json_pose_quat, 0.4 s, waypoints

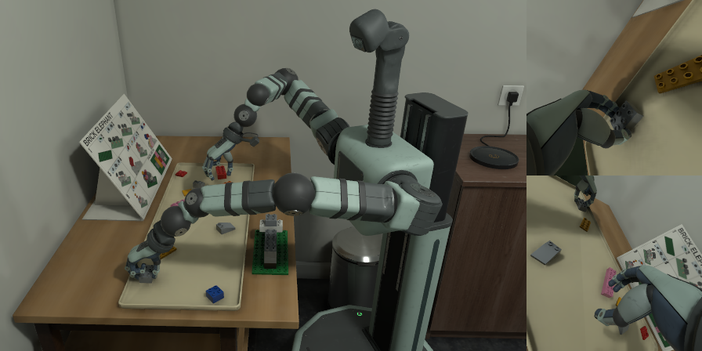R 425 -288 893, -2 2 -100, 100 7 -2, 42, tips 13 12 104, 20 67 105, 5 67 105, -8 34 55. L 687 12 802, 0 1 -100, -92 39 0, 28, tips 13 -19 105, 19 -60 105, 5 -59 105, -8 -34 55. Base. Camera 674 980 1586, -26 -84 -48, -96 29 0
{"right": {"position": [0.425, -0.288, 0.893], "rotation": [0.014, -0.683, -0.731, 0.002], "gripper": 0.042, "thumb": [0.013, 0.012, 0.104], "index": [0.020, 0.067, 0.105], "middle": [0.005, 0.067, 0.105], "ring": [-0.008, 0.034, 0.055]}, "left": {"position": [0.687, 0.012, 0.802], "rotation": [0.002, -0.553, 0.833, 0.002], "gripper": 0.028, "thumb": [0.013, -0.019, 0.105], "index": [0.019, -0.060, 0.105], "middle": [0.005, -0.059, 0.105], "ring": [-0.008, -0.034, 0.055]}, "base": [0.000, 0.000, 0.000]}

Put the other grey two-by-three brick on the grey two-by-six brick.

{"right": {"position": [0.465, -0.394, 0.861], "rotation": [0.004, -0.846, -0.532, 0.002]}, "left": {"position": [0.649, 0.010, 0.841], "rotation": [0.001, -0.557, 0.831, 0.003], "gripper": 0.011, "thumb": [0.015, -0.047, 0.095], "index": [0.019, -0.046, 0.102], "middle": [0.005, -0.045, 0.100], "ring": [-0.008, -0.034, 0.051]}}
